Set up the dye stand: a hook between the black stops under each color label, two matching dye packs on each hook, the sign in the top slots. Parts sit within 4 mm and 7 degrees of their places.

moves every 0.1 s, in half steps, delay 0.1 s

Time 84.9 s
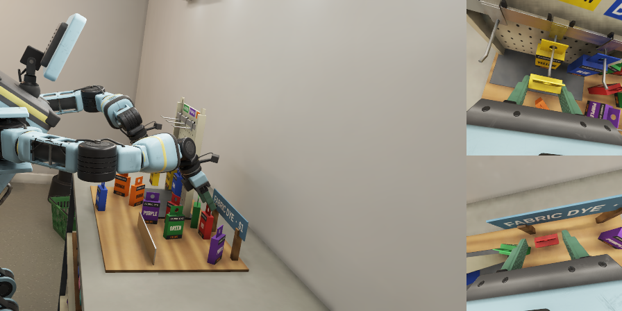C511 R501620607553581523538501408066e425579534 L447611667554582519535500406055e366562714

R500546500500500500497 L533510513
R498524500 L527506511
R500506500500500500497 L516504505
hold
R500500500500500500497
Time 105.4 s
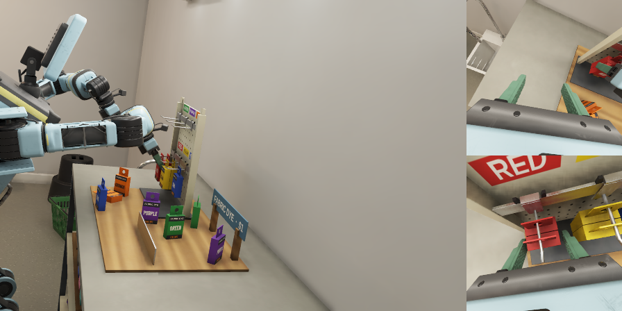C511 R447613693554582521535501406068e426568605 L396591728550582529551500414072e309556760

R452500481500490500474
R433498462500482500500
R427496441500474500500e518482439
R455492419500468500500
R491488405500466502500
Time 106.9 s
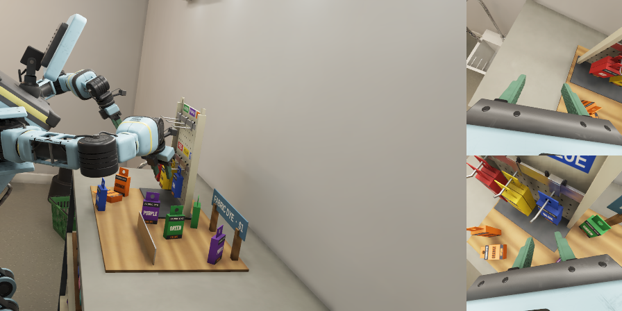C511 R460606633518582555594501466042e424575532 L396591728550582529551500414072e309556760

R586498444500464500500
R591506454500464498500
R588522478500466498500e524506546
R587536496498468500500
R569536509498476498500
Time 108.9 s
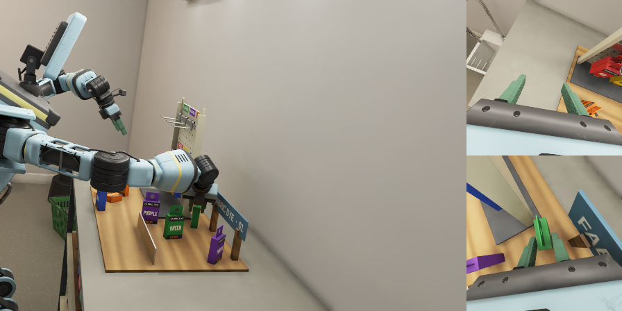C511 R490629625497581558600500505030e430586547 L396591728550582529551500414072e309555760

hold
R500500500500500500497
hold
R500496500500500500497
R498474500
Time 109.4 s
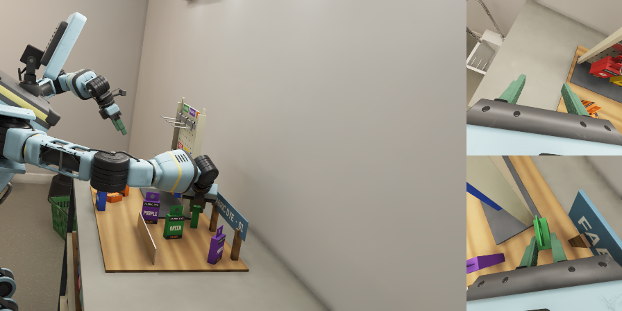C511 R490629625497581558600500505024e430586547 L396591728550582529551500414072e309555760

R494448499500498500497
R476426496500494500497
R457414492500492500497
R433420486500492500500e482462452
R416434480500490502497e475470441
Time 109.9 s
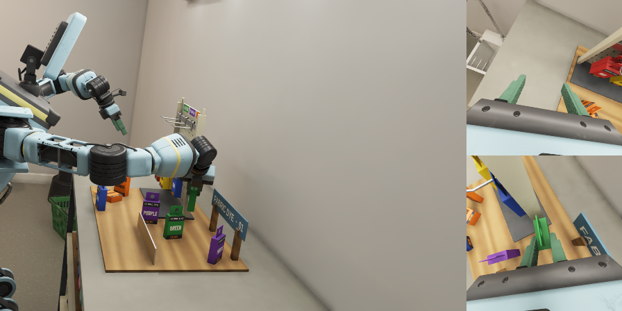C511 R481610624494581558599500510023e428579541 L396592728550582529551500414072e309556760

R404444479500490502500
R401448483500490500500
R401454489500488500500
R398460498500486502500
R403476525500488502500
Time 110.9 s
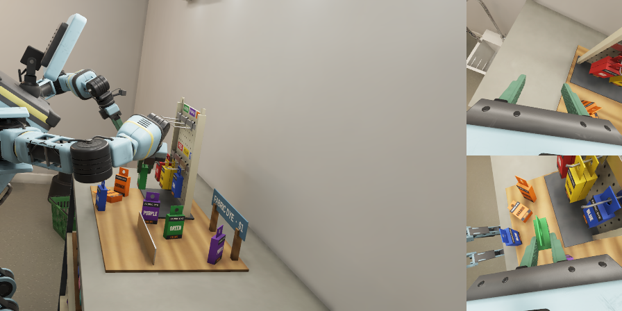C511 R438610631482582555595500531023e423578530 L396592728550582529551500414072e309556760

R496582504502494500500
R498560498500496500500
R498530498500498500500
hold
hold
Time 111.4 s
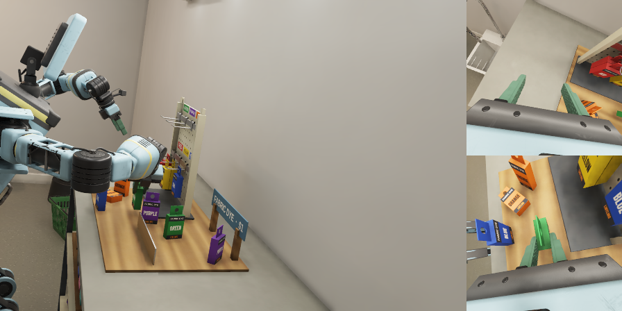C511 R438624632480581555594500534023e423583530 L396591728550582529551500414072e309556760

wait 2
R502510500
R502520500
R500522500
R500518500500500498500
R500514500
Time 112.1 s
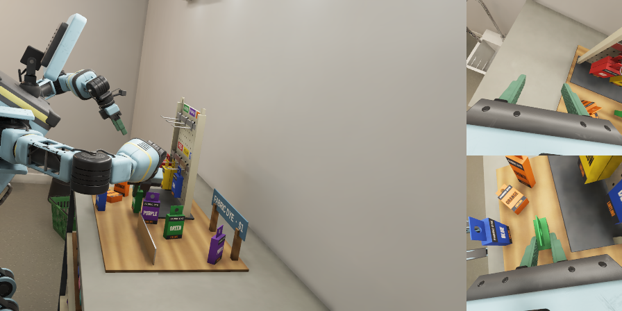C511 R438627632480581555594500534023e423585530 L396591728550582529551500414072e309556760

R500510500
hold
hold
hold
R500500500500500500519
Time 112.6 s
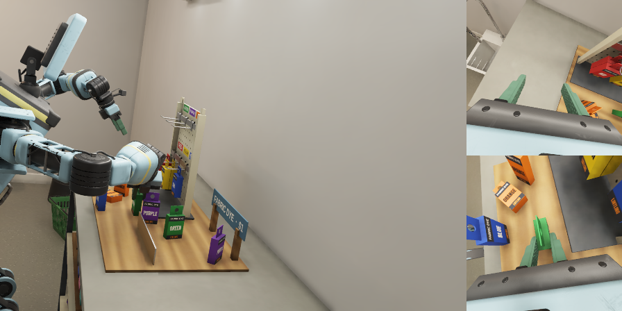C511 R438629632481581555594500534023e423585530 L396591728550582529551500414072e309556760

hold
hold
hold
R500496500498504500500
R502490500496512502500
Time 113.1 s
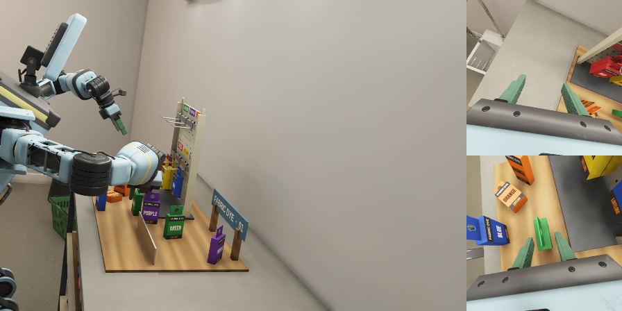C511 R438629632481582554594500533042e423585530 L396591728550582529551500414072e309556760

R504484500494522501500
R504478498490530501500
R504474498488536499500
R506474499490536499500e500474500
R506474501492538499500
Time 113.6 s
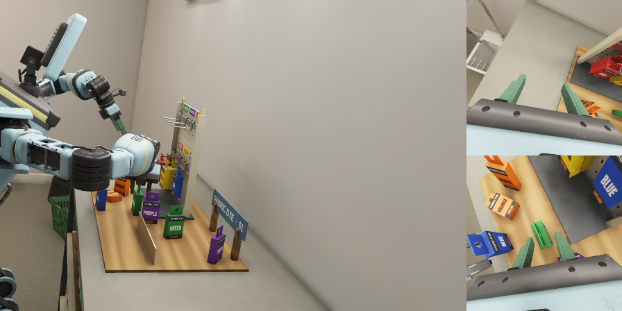C511 R439623631495586551600502505042e423580529 L396591728550582529551500414072e309556760

R504474498492538499500
R504472498492538499500
R504472498494538499500
R504476500496538500530
R502482500496538498500
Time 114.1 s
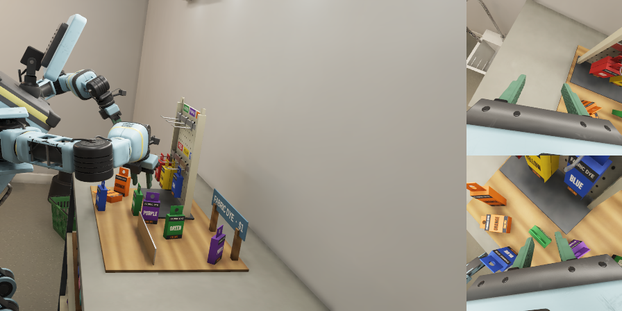C511 R440616631513589544595501470050e423576531 L396591728550582529551500414072e309556760

R500486502498538498500
R500490504498538496500
R497494506500538496500
R495494506500538496500e508480521
R495496506502538496500
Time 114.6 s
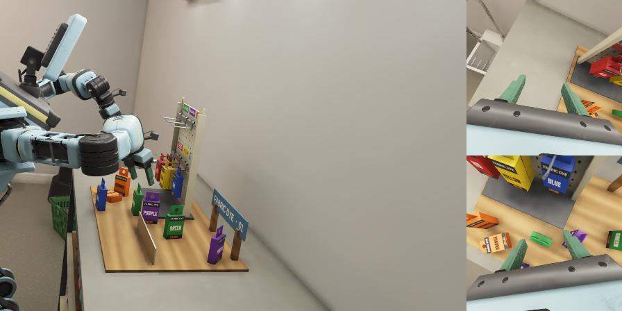C511 R440613632530589535578498438072e425572536 L396592728550582529551500414072e309556760

R495496506505538494500
R495498506505538494500
R495500506505538494500
R493502507507536493500
R493504507507536491500
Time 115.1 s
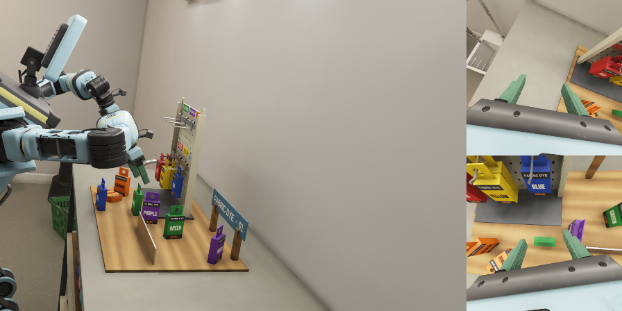C511 R438613634546585526551498414072e429569545 L396591728550582529551500414072e309556760

R495508506507532493500
R496516504507524495500
R498516502504514496500
hold
hold
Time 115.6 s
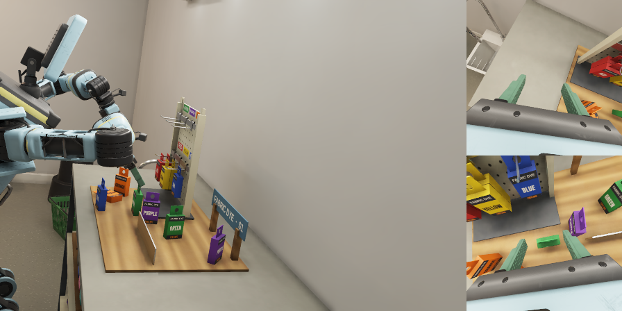C511 R438616635555581520534500406072e431570551 L396591728550582529551500414072e309556760

hold
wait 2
R502524496500500502497e501508494
R505550494e503522492
R505566494500500502497e503532494
R500568498e504530500
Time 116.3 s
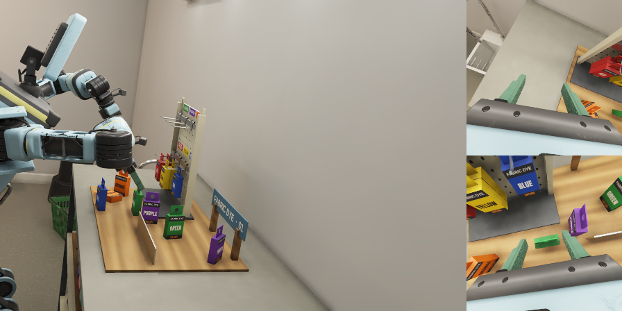C511 R438623634554582520534500406066e431574550 L396591728550582529551500414072e309556760

R500548500502500500497
R500524500
R500508498500500500497
R500500500
R500500500500500500497
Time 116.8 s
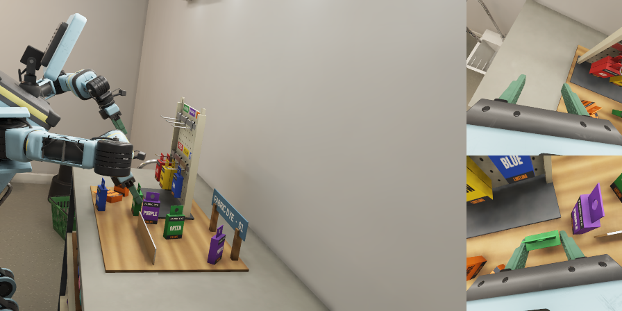C511 R438632634554582520534501406060e431577550 L396591728550582529551500414072e309556760

hold
R500500500500500500497
hold
R500496502500500500497
R500478502
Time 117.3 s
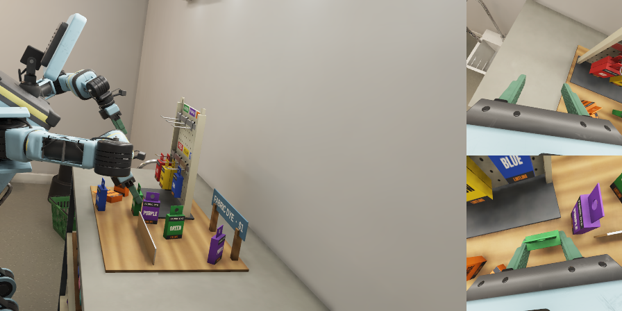C511 R438632634554582520534501406056e431577550 L396591728550582529551500414072e309556760

R499456508500500500497
R495438528500500500497
R491428547500500500497
R492426562e504450565
R491428569500500500497
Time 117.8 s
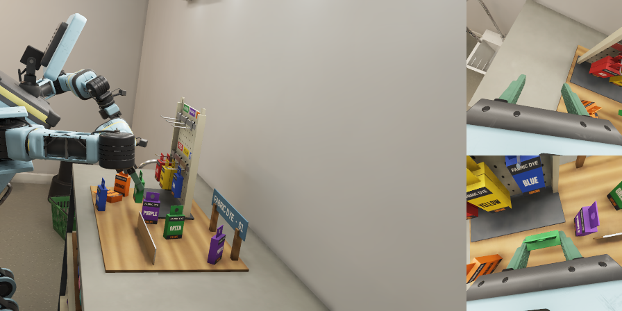C511 R437617641553582520534501406055e432568559 L396591728550582529551500414072e309556760

R489428571
R487430571
R489430571
R489430571
R489432571
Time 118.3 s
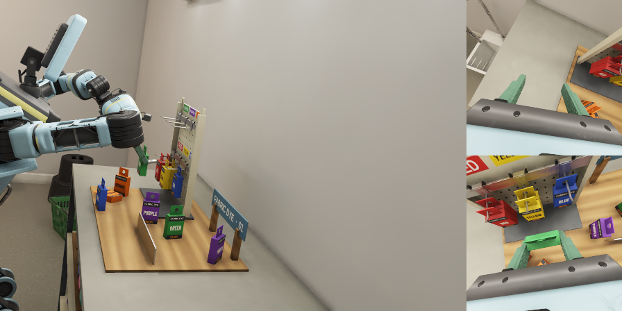C511 R434597661553582520534501406055e430558580 L396591728550582529551500414072e309556760

R489432571e475460570
R489430571e469458571
R491430571e465460569
R496438566
R500446560500500498500
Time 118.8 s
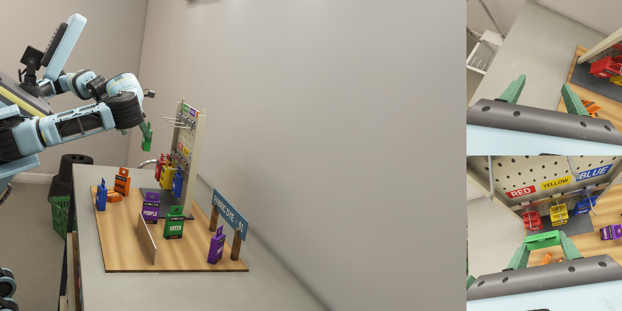C511 R432578680553582520534501406055e422547598 L396591728550582529551500414072e309556760

R516468544
R527488529
R523498512
hold
hold
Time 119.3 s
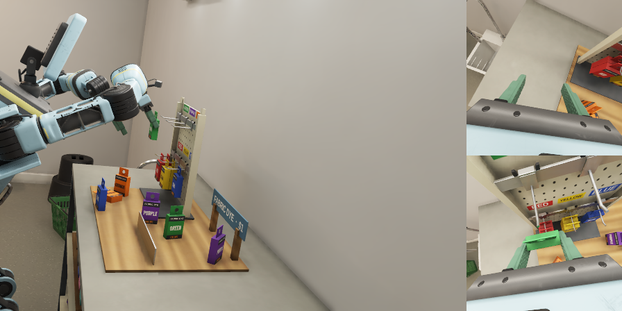C511 R436572689553582520534500406055e419546605 L396592728550582529551500414072e309556760

hold
hold
hold
R513502507
R527502513500500502500
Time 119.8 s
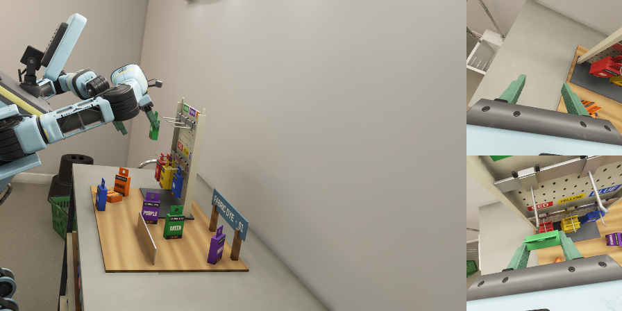C511 R437572689554582520534501406055e419547605 L396591728550582529551500414072e309556760

R537506516
R541510516
R543508516
R545504516
R539504516
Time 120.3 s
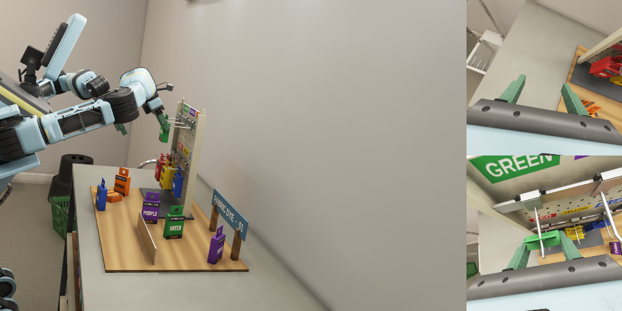C511 R448574694553583520534501406055e418549609 L396591728550582529551500414072e309556760

R531506513
R518504506
hold
hold
R500500500500500500513
hold
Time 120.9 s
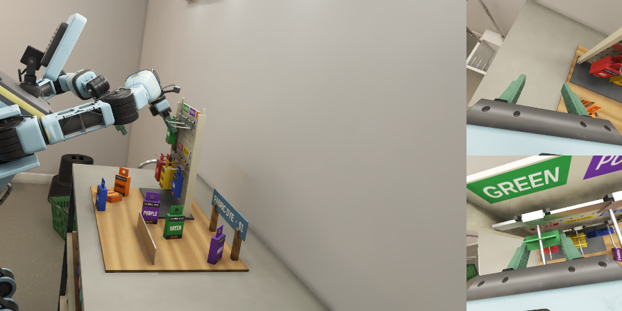C511 R452575695553582520534501406055e418551611 L396591728550582529551500414072e309556760

hold
hold
R496500500
R479500492502502500500
R458500480502506502504
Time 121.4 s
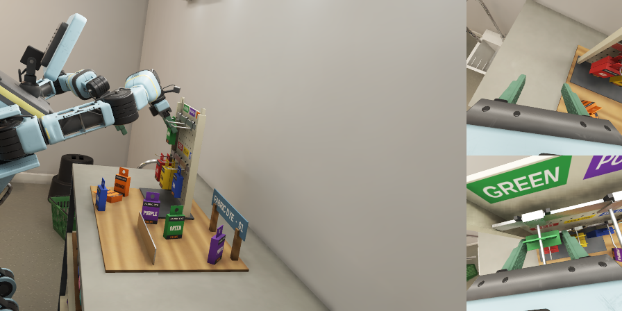C511 R451575695553583520534501406068e418550610 L396591728550582529551500414072e309556760

R450506455501512506500
R454516433501520508500
R476526413501528510500
R497534401503532512500
R508538394503534514500
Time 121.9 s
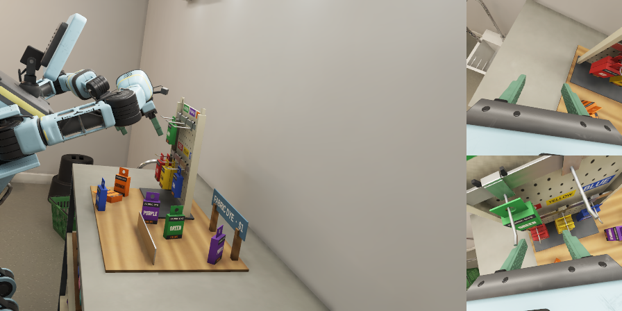C511 R441579679551585513517505402072e425551596 L396591728550582529551500414072e309556760

R512538395501536512500e523510424
R516536397499536510500e511492423
R520536399499536510500e508494420
R523536402499536510500
R527538402499536508500
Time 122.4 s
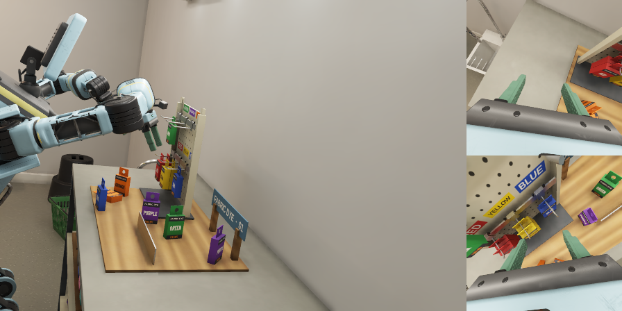C511 R445590651544590499484506402072e429553574 L396592728550582529551500414072e309556760

R531536405499536506500
R535536407497536506500e498508434
R539536409498536504500e492500435
R543534412498536504500e494510441
R547534412498538504500e497522447
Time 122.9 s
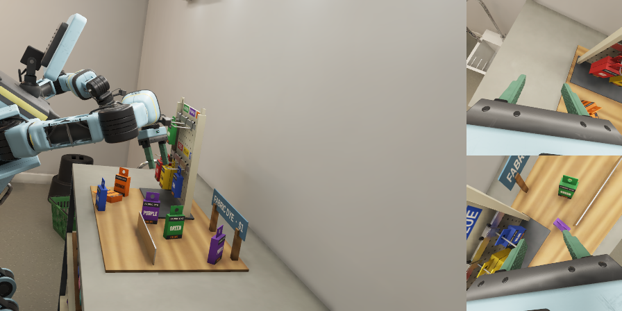C511 R454600625536592484451504413072e428557556 L396591728550582529551500414072e309556760

R553534413496538502500e496522453
R554536415496536500500
R556536417496534500500
R558532421494534497500
R553532427494532497500
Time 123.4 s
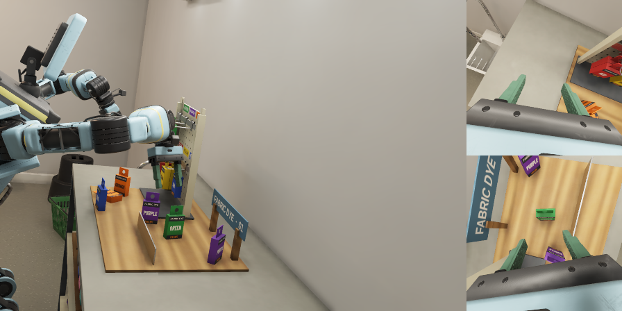C511 R469609602527592471424501434072e428563546 L396591728550582529551500414072e309556760

R537536449496522498500
R519534474498512498500
R507520491
hold
hold
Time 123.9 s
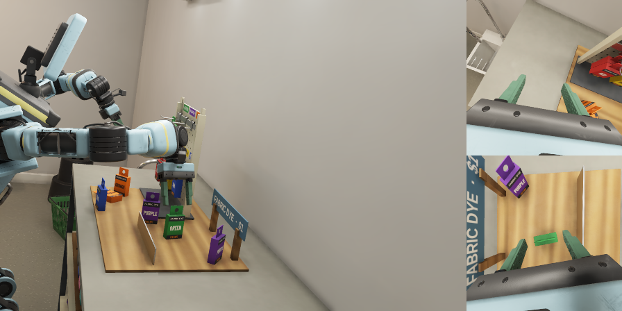C511 R476617592523591465416501446072e428567543 L396591728550582529551500414072e309556760

hold
hold
R500522502500500502497
R500546502
R500564500500500500497e504520500
R500564500e502518498
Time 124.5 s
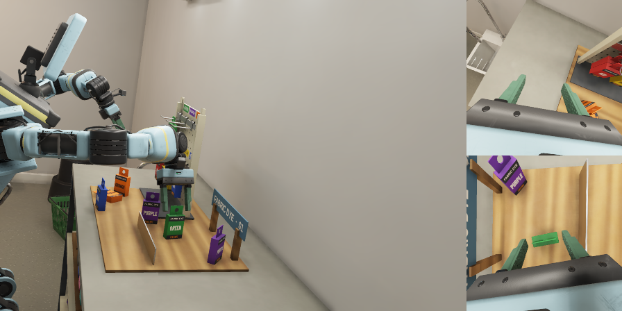C511 R476625592523591465416500446066e428570544 L396591728550582529551500414072e309556760

R500546500500500500497e502514500
R500524500
R500508500500500500497
hold
R500500500502500500497
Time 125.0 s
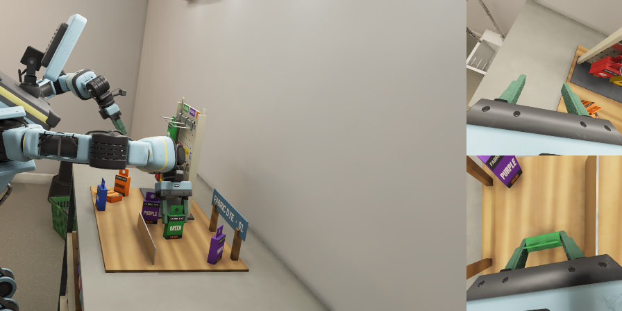C511 R476632592523591464416500446060e429572544 L396591728550582529551500414072e309556760

hold
R500500500500500500497
hold
R500496502500500500497
R500474502500496500500
R497448506502492502497
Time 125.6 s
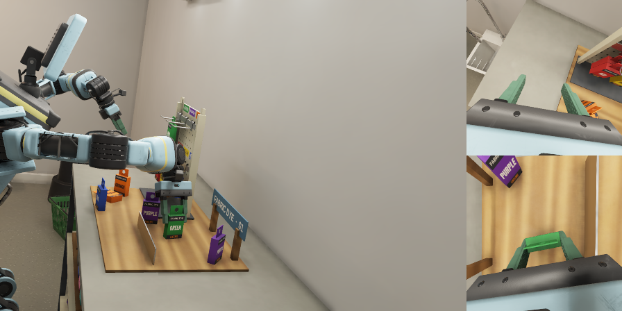C511 R476630592523591465416500445055e429571544 L396591728550582529551500414072e309556760

R486424517502484504497
R473412532502478504497
R457418550504472504500e495462510
R444432563503468506497e496462516
R439440571503466506500e500466526
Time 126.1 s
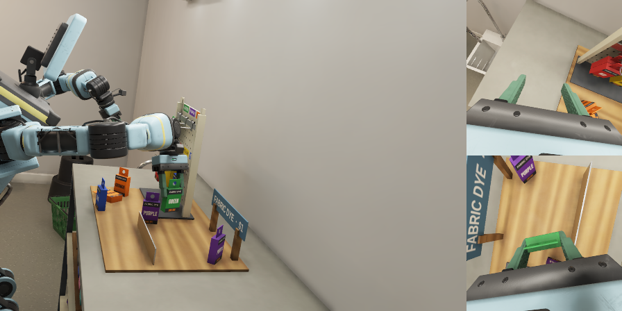C511 R467609603526593473431499428055e427562545 L396591728550582529551500414072e309556760

R439446573504466504500e501470530
R439448575504466502500e501470534
R440448579504466502500e502470544
R444450581502464502500e501468554
R446452585502464502500e498466558
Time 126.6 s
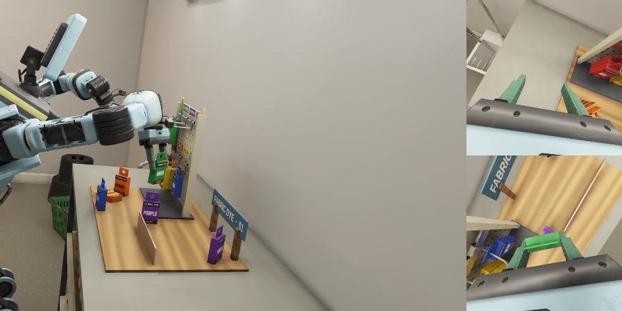C511 R451594624531594485458500409055e427554556 L396591728550582529551500414072e309556760

R449454590502464500500e496468564
R455456592502464500500e494470568
R459458595502464498500
R462460599502464498500
R464464603502464496500
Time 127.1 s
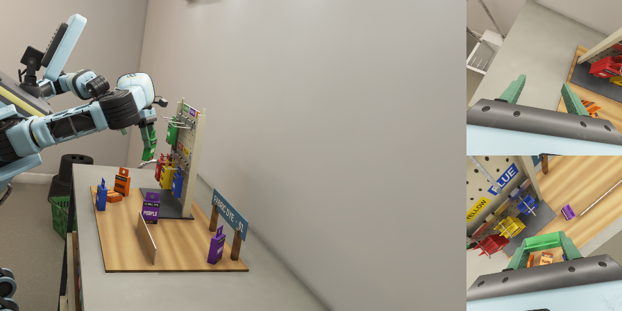C511 R438582650535594498492501400055e426546576 L396591728550582529551500414072e309556760

R470468604502464496500
R474470606501464494500
R478474606501466494500
R482474603501468494500
R491478596501470492500
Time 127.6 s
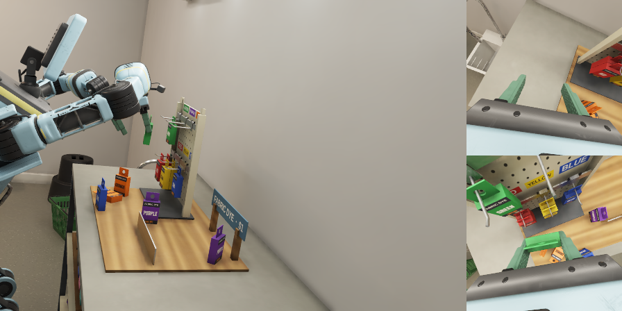C511 R432574678537592510524501403055e419543599 L396591728550582529551500414072e309556760

R511488569503480494500
R526498541502490496500
R525502516502496498500
R510500505
hold
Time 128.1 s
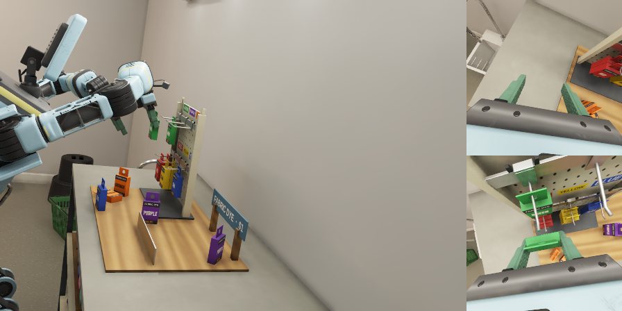C511 R435573689539591515534501406055e416544607 L396591728550582529551500414072e309556760

hold
hold
hold
R516502505
R529504511500498498500
R537510514
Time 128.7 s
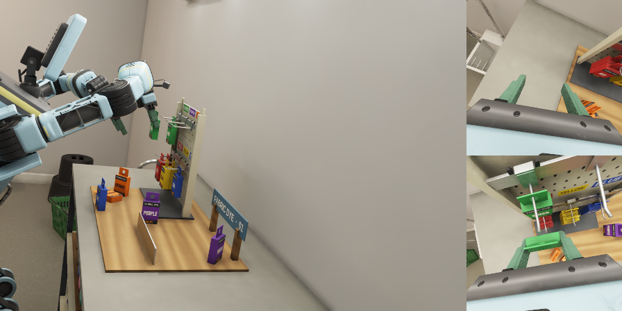C511 R437573690539591515534501406055e416545608 L396591728550582529551500414072e309556760

R537512514
R533510511
R527506511
R516504505
hold
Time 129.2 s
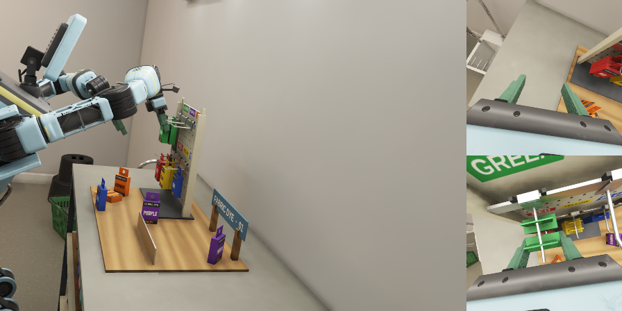C511 R446575693539591516535501406055e415547611 L396591728550582529551500414072e309556760

R500500500
hold
R500500500500500500513
hold
hold
